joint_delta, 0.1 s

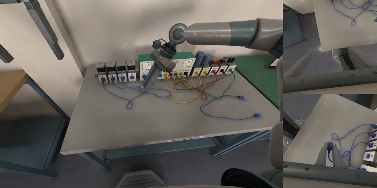R joints 103 41 -103 108 -60 61 -50, 546 -88 185, -14 48 -87, 96 29 1, 17. L joints 141 48 -107 113 129 -98 62, 455 257 423, 0 0 -100, 0 -100 0, 128. Torso joints 729. Base. Camera 133 -9 591, 65 -8 -75, -12 -99 0

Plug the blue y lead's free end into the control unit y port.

R556535433582376383814483 L500500500500499500500500 B500500500
